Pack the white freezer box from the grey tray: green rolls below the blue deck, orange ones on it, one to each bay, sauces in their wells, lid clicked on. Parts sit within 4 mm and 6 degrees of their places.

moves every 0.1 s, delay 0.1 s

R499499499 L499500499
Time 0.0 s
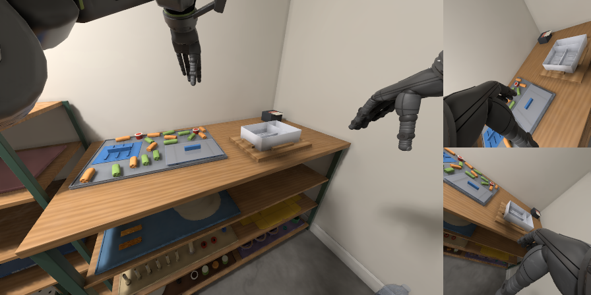C527 R575531317500600500496500600081t513490603i518589604m503590605r489590602l476588586e606510229 L482510358500600500504500400080t513510603i518411604m503410605r489410602l476412586e454502275 E498528

Lm500501500
Li498500500m500516499r500509501l500502501
Li497500500m500537488r500536496l502520506
L499499498i496500500m501546468r502553473l505545497
Li497500500m502534464r502542457l506551473
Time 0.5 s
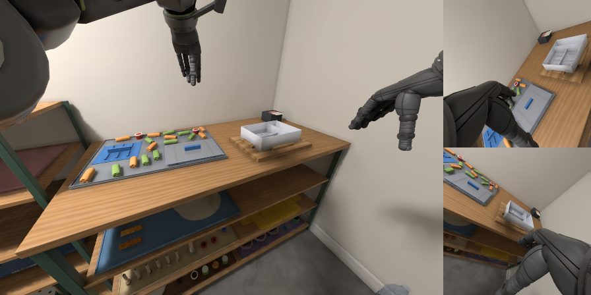C527 R575531317500600500496500600081t513490603i518589604m503590605r489590602l476588586e606510229 L482510358500600500504500400072t513510603i515411604m503440598r489436601l478426591e454502275 E498528

Lm501514475r502518463l503530461
Ll502509470
Lm500501495l500500489
Lm500500496r500500496l501500496
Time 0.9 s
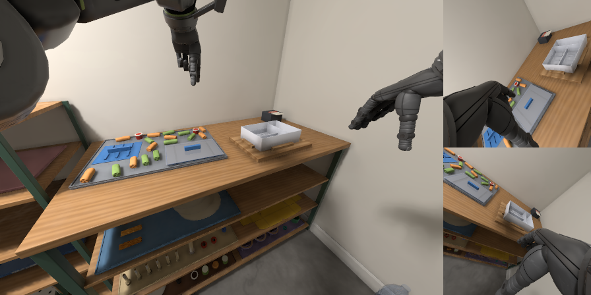C527 R575531317500600500496500600081t513490603i518589604m503590605r489590602l476588586e606510229 L482510358500600500504500400061t513511603i513411604m505463566r491467559l482468553e454502275 E498528

R499497499 L498498499r500499497
R499492499e500492501 L498492499r500500498l500499498e500493501
R499484499e500484500 L499484499e500484500
R499475498e500476500 L499475498e500476501
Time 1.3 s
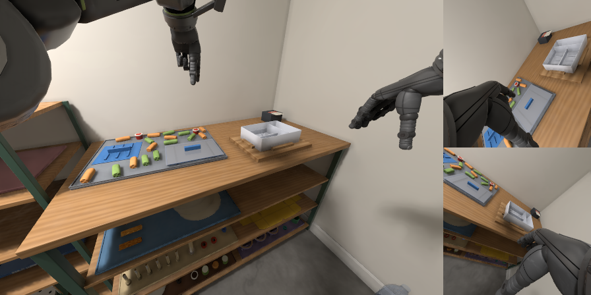C527 R575531317500600500496500600081t513490603i518589604m503590605r489590602l476588586e606511229 L481509358500600500504500400061t513511603i513411604m505463563r492466556l482467550e454503275 E498528

R499468498e499472501 L499468498e505475502
R499465498e498470501 L499466498e507475502
R499467499e498470502 L499467499e507474501
R499469499e499470501 L499469499e504473501
